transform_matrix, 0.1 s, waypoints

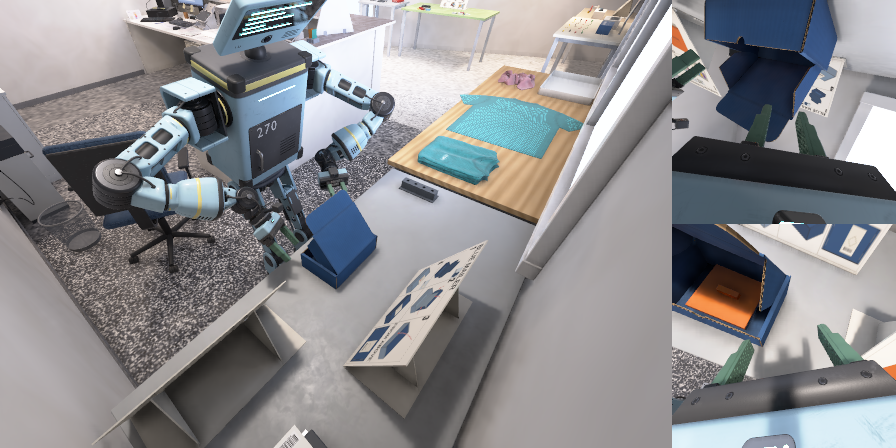R 415 -289 125, 68 15 -72, 48 -83 28, 90. L 399 -9 153, 81 -56 -15, 57 82 0, 35. Base. Camera 929 -694 860, -45 56 -70, 78 62 -1
right matrix: 0.552 0.482 0.680 0.415 0.537 -0.830 0.152 -0.289 0.638 0.281 -0.717 0.125; gripper: 0.090
left matrix: -0.124 0.571 0.811 0.399 0.086 0.821 -0.565 -0.009 -0.989 -0.001 -0.151 0.153; gripper: 0.035
base: 0.000 0.000 0.000

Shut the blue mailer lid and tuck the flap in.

right matrix: 0.501 0.710 0.495 0.429 0.723 -0.658 0.213 -0.299 0.476 0.251 -0.843 0.130
left matrix: 0.070 0.752 0.656 0.411 0.130 0.645 -0.753 -0.002 -0.989 0.137 -0.053 0.170
